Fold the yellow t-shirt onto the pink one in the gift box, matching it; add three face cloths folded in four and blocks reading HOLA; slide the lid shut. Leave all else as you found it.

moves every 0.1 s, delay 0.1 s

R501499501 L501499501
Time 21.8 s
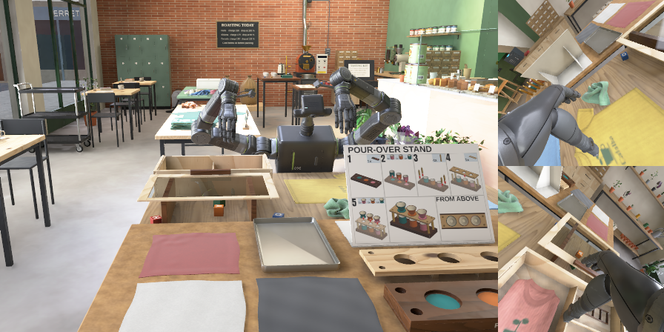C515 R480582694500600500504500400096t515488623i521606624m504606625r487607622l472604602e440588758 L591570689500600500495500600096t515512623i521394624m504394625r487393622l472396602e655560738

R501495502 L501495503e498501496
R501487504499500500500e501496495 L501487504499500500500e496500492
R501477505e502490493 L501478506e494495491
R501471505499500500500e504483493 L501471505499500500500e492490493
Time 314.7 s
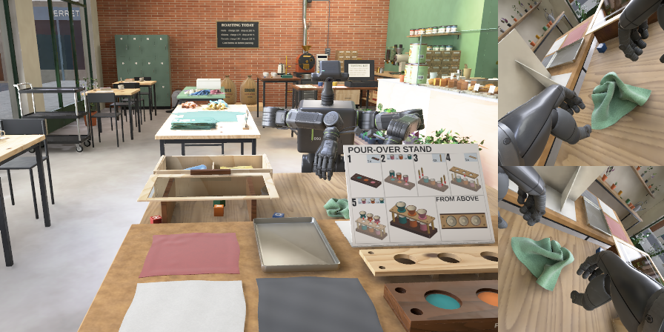C515 R577613660498600497465496407034t515522624i521571625m504571625r487572622l473574610e524566734 L615613634496600496570506571034t515478624i521429625m504429625r488428621l473426610e673567720

R508515494500489500500 L497514493501504499500
R510519492500488499500 L497519492501504499500
R510523492500488499500 L497523492501504498500
R509525493499489500500 L498525493501504498500
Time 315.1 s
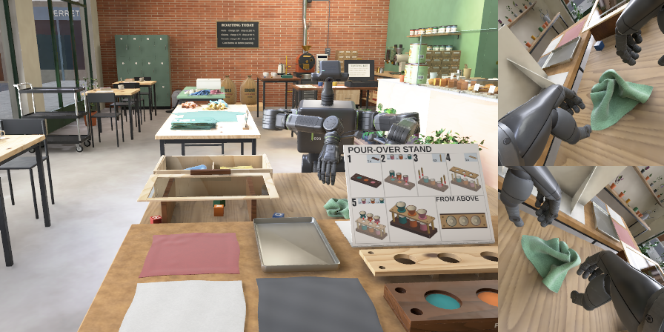C515 R581620657499600497479497402034t515522624i521571625m504571625r487572622l473574610e524571733 L614620631498600498574503567034t515478624i521429625m504429625r488428621l473426610e666573718

R507526495499492500500 L497525496
R506527497 L498527498
R503525498500498499500 L499524499
R502523499 L499523501
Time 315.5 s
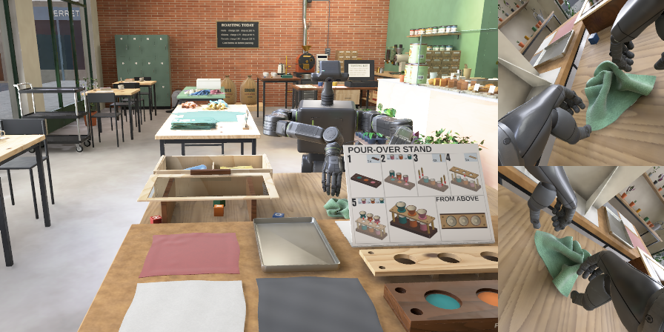C515 R584631655500600496487496401034t515522624i521571625m504571625r487572622l473574610e526577733 L614631629498600499576502566034t515478624i521429625m504429625r488428621l473426610e660579716

R500517500500500500500 L499516501
R500512501 L499512502
L499505502
hold
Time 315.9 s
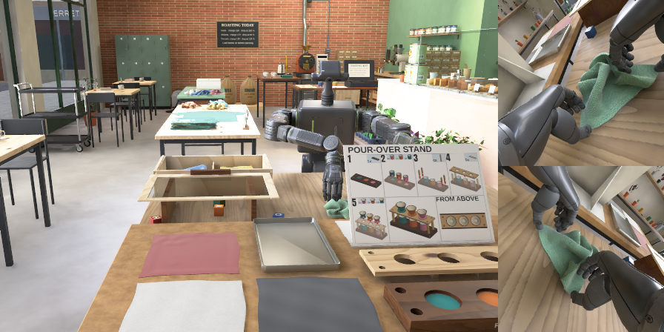C515 R584637654500600497487497401034t515522624i521571625m504571625r487572622l473574610e527580732 L614637629498600499575502566034t515478624i521429625m504429625r488428621l473426610e660583716

R499499501
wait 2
L500499502
R499501501 L499500502
R499502501 L499501502
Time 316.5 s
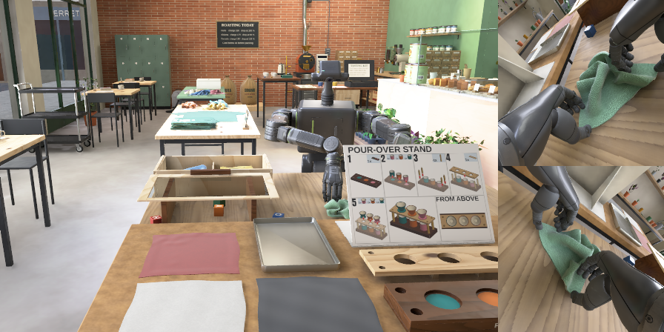C515 R584637654500600497487497401034t515522624i521571625m504571625r487572622l473574610e527580732 L613637629498600499575502566034t515478624i521429625m504429625r488428621l473426610e660583716

R499503501 L499502502
R499503501 L500502502
L500502502
hold
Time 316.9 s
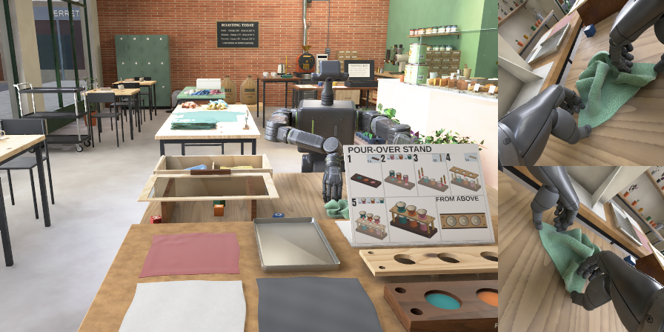C515 R584638654500600496487496401034t515522624i521571625m504571625r487572622l473574610e527581732 L613638629498600498575502566034t515478624i521428625m504429625r488428621l473426610e660583716

Rm500500501
L499502502
Rt500500501
hold
Rt500502500i500498500m500497500r500497500l500499500 Lt500498500i500503500m500502500r500502500l500501500
Rt500505500i500496500m500495500r500495500l500497500 Lt500496500i500505500m500504500r500505500l500504500
Rt500506500m500495500r500495500
Ri500495500m500495500r500495500l500496500 Lt500496500i500505500m500504500r500505500l500504500
